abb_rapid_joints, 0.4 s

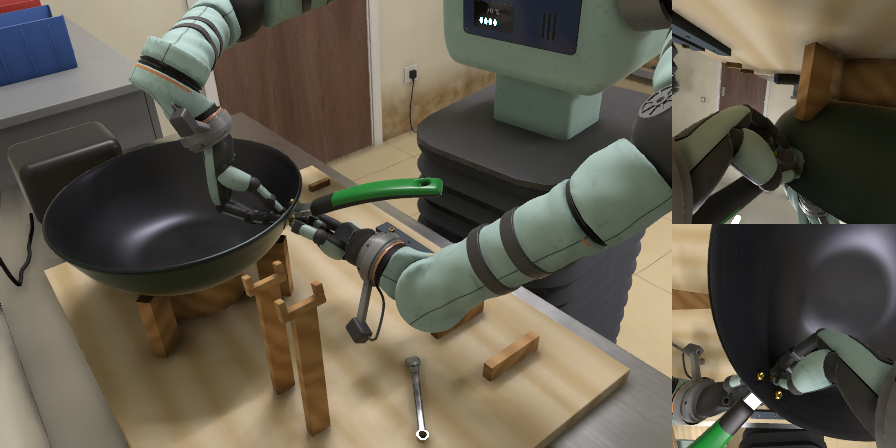R joints 74 38 -61 74 134 -103 132, 497 -47 1005, -51 72 -47, 30 -36 -88, 0, tips 11 38 103, 18 43 105, 4 44 105. L joints 77 38 -110 83 -106 -63 92, 486 -36 997, 54 -72 43, 63 69 37, 0, tips 15 -29 91, 16 -46 92, 6 -37 59. Torso joints 301. Base. Camera 831 484 1397, -52 -65 -56, -75 66 -7
T_ROB_R: MoveAbsJ [73.8,38.3,-60.8,73.6,133.6,-102.8,132.0], vmax, fine, tool0;
T_ROB_R: g_MoveTo 0.0;
T_ROB_R: Set_thumb [10.7,37.8,103.3];
T_ROB_R: Set_index [17.9,43.2,105.0];
T_ROB_R: Set_middle [3.6,44.4,105.4];
T_ROB_L: MoveAbsJ [77.1,37.9,-110.1,83.2,-106.3,-62.9,92.4], vmax, fine, tool0;
T_ROB_L: g_MoveTo 0.0;
T_ROB_L: Set_thumb [15.1,-28.6,90.6];
T_ROB_L: Set_index [15.6,-45.7,91.9];
T_ROB_L: Set_middle [5.5,-36.7,58.7];
Set_torso [301.4];
Set_base [0.0,0.0,0.0];

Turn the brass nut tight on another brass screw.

T_ROB_R: MoveAbsJ [73.7,38.1,-60.9,73.8,133.4,-102.6,132.2], vmax, fine, tool0;
T_ROB_R: Set_thumb [13.3,41.3,102.3];
T_ROB_R: Set_index [17.3,40.6,104.1];
T_ROB_R: Set_middle [3.7,42.6,104.5];
T_ROB_L: MoveAbsJ [77.3,38.2,-110.2,84.1,-106.0,-61.7,90.6], vmax, fine, tool0;
T_ROB_L: g_MoveTo 0.2;
T_ROB_L: Set_thumb [15.0,-35.9,87.5];
T_ROB_L: Set_index [17.2,-38.1,87.4];
T_ROB_L: Set_middle [5.5,-36.7,55.2];
